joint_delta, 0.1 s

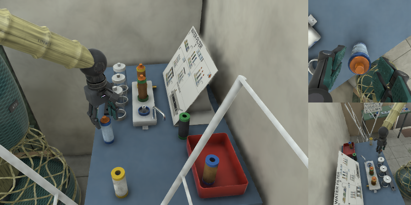R joints 153 16 30 118 -35 -49 92, 611 -79 123, 0 1 -100, -71 -70 0, 60. Torso joints 440. Camera 870 -714 721, -9 77 -63, 100 9 -3

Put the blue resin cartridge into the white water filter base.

R491497497501499509500500
